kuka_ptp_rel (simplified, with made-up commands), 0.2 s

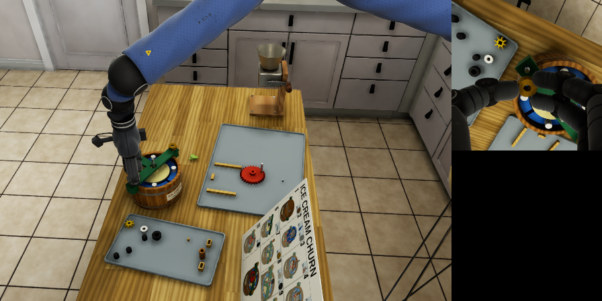R joints 107 6 -141 65 -49 35 -143, 983 -85 147, 0 1 -100, 45 -89 -1, 14, tips 0 -20 158, 15 16 161, -15 16 161. Torso joints 872. Base. Camera 581 627 947, 14 -73 -67, -98 -20 1

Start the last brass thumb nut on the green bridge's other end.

PTP_REL {A1 -0.45, A2 0.42, A3 1.00, A4 -0.33, A5 -1.15, A6 -0.60, A7 -0.99}
GRIP(0.0)
